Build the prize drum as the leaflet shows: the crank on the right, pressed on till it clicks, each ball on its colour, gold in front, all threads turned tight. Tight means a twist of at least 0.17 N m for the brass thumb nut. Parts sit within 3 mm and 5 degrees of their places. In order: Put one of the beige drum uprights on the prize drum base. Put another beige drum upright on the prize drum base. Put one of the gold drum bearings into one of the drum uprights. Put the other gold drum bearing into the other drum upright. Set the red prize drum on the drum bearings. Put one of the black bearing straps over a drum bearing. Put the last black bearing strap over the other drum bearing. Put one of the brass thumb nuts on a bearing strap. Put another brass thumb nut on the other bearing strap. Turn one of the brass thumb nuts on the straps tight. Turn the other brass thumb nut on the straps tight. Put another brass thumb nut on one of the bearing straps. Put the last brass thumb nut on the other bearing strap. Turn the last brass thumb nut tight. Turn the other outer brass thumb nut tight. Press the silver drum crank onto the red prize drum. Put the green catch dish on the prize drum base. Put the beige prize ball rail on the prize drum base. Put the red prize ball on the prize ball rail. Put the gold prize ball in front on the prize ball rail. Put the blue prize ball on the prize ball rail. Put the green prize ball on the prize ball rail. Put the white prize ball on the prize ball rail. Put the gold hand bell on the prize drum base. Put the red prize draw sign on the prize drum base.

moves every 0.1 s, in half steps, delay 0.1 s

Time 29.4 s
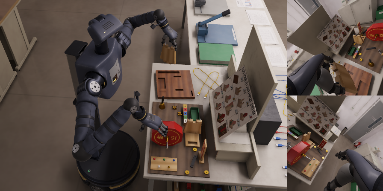C546 R513776463500600500600500495096t515488623i521606624m504606625r487607622l472604602e431772429 L544776637500600500416500554058t516503624i515405626m506455562r490457556l478459551e477771697

L511526519497492499500
L520546531496486500500
L528562541494482500500
L531574548493478498500
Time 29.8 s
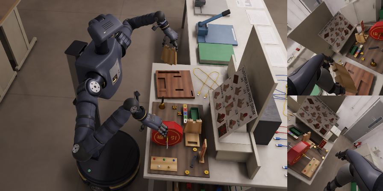C546 R513776463500600500600500495096t515488623i521606624m504606625r487607622l472604602e431772429 L547782641500600498413501549058t516503624i515405626m506455562r490457556l478459551e473774697

L532580552493476498500e453528494
L534580551491476499500
L534580551491476499500
L535580553493476498500
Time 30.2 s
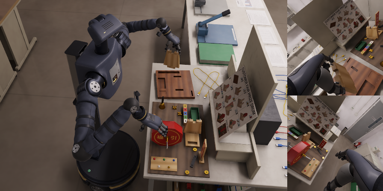C546 R513776464500600500600500495096t515488623i521606624m504606625r487607622l472604602e431772429 L554799651501600492406504533058t516503624i515405626m506455562r490457556l478459551e464781695

L535582553493476498500
L535580553492474496500t500464499e489516493
L534580551492474496500e495514493
L533576548493478498500e504514494
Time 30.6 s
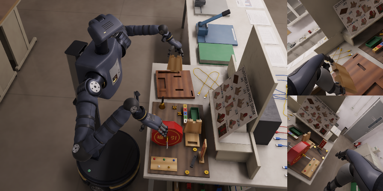C546 R513776464500600500600500495096t515488623i521606624m504606625r487607622l472604602e431772429 L562817663504599486401506515058t515503624i515405626m506455562r490457556l478459551e460785693

L529566545493480498500
L523550534495484498500
L517530522497488499500
L506514511
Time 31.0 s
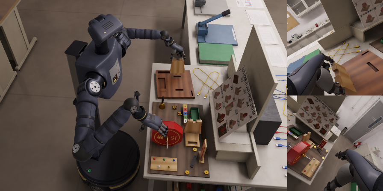C546 R513776464500600500600500495096t515488623i521606624m504606625r487607622l472604602e431772429 L568832672507598481400507500058t514503624i516405626m506455562r490457556l478459551e461788692

L501502502
hold
hold
hold
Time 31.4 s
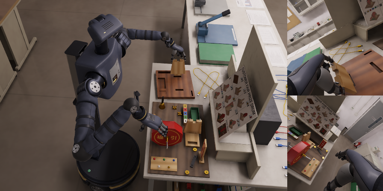C546 R513776463500600500600500495096t515488623i521606624m504606625r487607622l472604602e431772429 L569834674507598481400507497058t514503624i516405626m506455562r490457556l478459551e462789692

hold
Lt503464500
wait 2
L497506499497498497500
L497512497495498498500
L497512497496500500500
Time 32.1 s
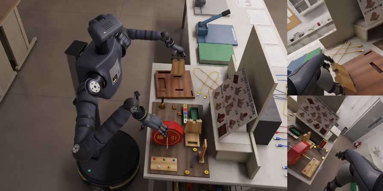C546 R513776463500600500600500495096t515488623i521606624m504606625r487607622l472604602e431772429 L569835674508598481400507496059t515503625i516405626m506455562r490457556l478459551e461789691

L499508498
L499506498
L500502500
L499500503
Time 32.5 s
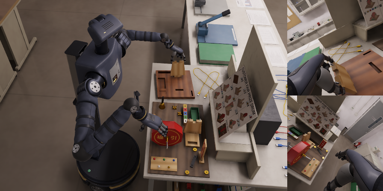C546 R513776464500600500600500495096t515488623i521606624m504606625r487607622l472604602e431772429 L569837673508597479400508496059t515503625i516405626m506455562r490457556l478459551e461790691

L497500503
L495500504
L493498505
L493498505
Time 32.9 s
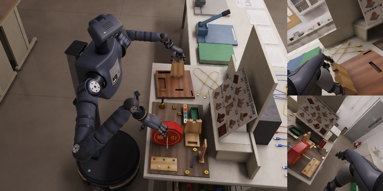C546 R513776464500600500600500495096t515488623i521606624m504606625r487607622l472604602e431772429 L568837674508597479400508496059t515503625i516405626m506455562r490457556l478459551e460791691

L495500504
L496502500502500499500
L496502495504500500500
L498502488509500501500
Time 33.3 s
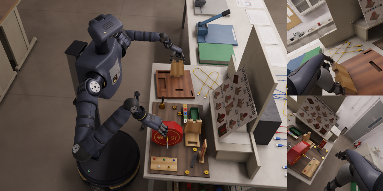C546 R513776463500600500600500495096t515488623i521606624m504606625r487607622l472604602e431772429 L567837674509597479400508496058t515503625i515404625m506455562r490457556l478459551e459791691

L501502480513500501500
L506504481512500504500
L508504482511500507500
L512504481512500508500
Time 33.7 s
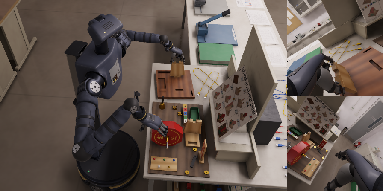C546 R513776463500600500600500495096t515488623i521606624m504606625r487607622l472604602e431772429 L568838671508599487400508497058t515503625i515404625m506455562r490457556l478459551e461791691

L514504480514500508500e538478510
L511504483511500507500
L507504489506500504500
L503504497503500503500
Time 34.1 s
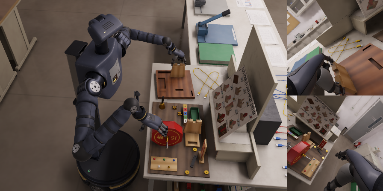C546 R513776464500600500600500495096t515488623i521606624m504606625r487607622l472604602e431772429 L570840668502600496400502497058t515503625i516404625m506455562r490457556l478459551e468787692

L502504499
hold
L500500500499500498500
hold
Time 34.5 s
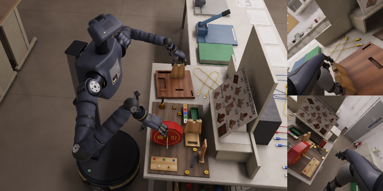C546 R513776464500600500600500495096t515488623i521606624m504606625r487607622l472604602e431772429 L570841667501600498400501497058t515503625i516404625m506455562r490457556l478459551e469787693

hold
Lt501482501i500518501
Lt500501500i500501500
Lt500502500i500499500
Lt500502500i500498500
Lt500502500i500497500
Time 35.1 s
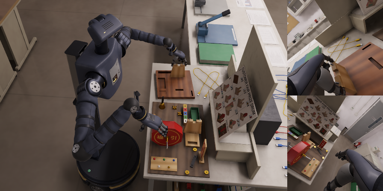C546 R513776463500600500600500495096t515488623i521606624m504606625r487607622l472604602e431772429 L570841667501600498400501497063t515506624i515402625m506455562r490457556l478459551e469787693

Lt500505499i500492499m500501503r500501502l500501501
Lt500505499m500501507r500500504l500502505
Lm500502507r500501504
Li500499500m500501507r500502506
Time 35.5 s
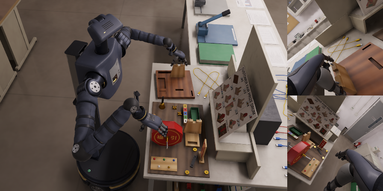C546 R513776463500600500600500495096t515488623i521606624m504606625r487607622l472604602e431772429 L570841667501600497400501497071t515511623i515395624m506456567r490457559l478460554e469787693

Lm500500505r500502505l501500502
Lr499500503l501500502
Lm500499502r500500502
Lr500500502l500500502
hold
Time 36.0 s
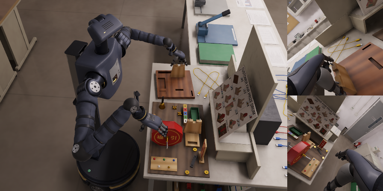C546 R513776463500600500600500495096t515488623i521606624m504606625r487607622l472604602e431772429 L570841667501600497400501497072t515512623i515394624m506456574r490459564l479461557e469787693

Lr500501501l500500502
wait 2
L499490498
L499478498
L500462494
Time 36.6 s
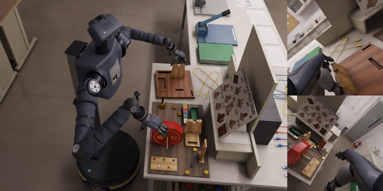C546 R513776464500600500600500495096t515488623i521606624m504606625r487607622l472604602e431772429 L570839667502600497400502497072t515512623i515394624m506456574r490460566l479461559e469787693

L498454484
L496464461
L497484439
L497506418
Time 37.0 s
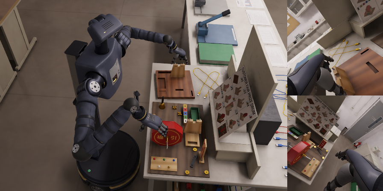C546 R513776464500600500600500495096t515488623i521606624m504606625r487607622l472604602e431772429 L570831661502600497400502497072t515512623i515394624m506456574r490460566l479461559e470785693

L498520403e549488499
L496526397e557492494
L496526397e559516480
L503524399e554550463
